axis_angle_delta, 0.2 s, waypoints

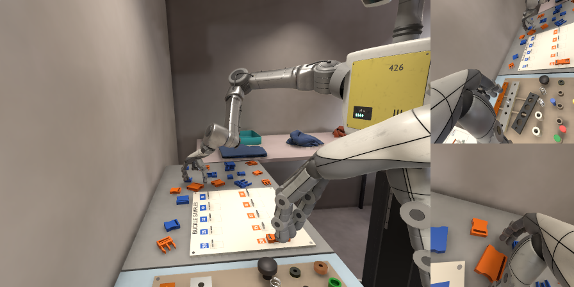R 608 -419 846, 0 1 -100, 68 -73 -1, 80, tips 11 3 134, 25 99 135, 7 99 135, -11 44 71. L 603 342 1067, 0 0 -100, -50 86 0, 104, tips 9 10 133, 25 -112 135, 6 -113 135, -11 -113 131. Base. Camera 789 488 1224, -29 -93 -23, -95 30 -4

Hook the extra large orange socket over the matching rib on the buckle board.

right position: 0.1 -0.2 -0.4; rotation: -0.36 0.06 -0.93 1.3; gripper: 8.0; thumb: 0.0 0.0 0.0; index: 0.0 0.0 0.0; middle: 0.0 0.0 0.0; ring: 0.0 0.0 0.0
left position: -0.1 0.0 -0.1
base: 0.0 0.0 0.0
